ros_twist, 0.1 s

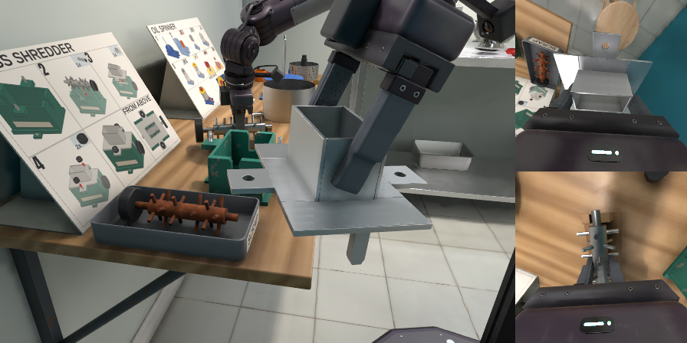R 506 -373 42, 2 -21 -98, -11 97 -21, 25. L 448 232 234, 39 4 -92, -9 100 0, 86. Base. Camera 529 514 351, -7 -90 -43, -100 8 1

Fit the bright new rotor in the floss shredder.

right_twist: {linear: {x: -0.001, y: 0.001, z: 0.025}, angular: {x: 0.00, y: 0.00, z: 0.00}}
right_gripper: {position: 0.014}
left_twist: {linear: {x: 0.000, y: 0.000, z: 0.000}, angular: {x: 0.00, y: 0.00, z: 0.00}}
left_gripper: {position: 0.074}
cmd_vel: {linear: {x: 0.000, y: 0.000}, angular: {z: 0.00}}
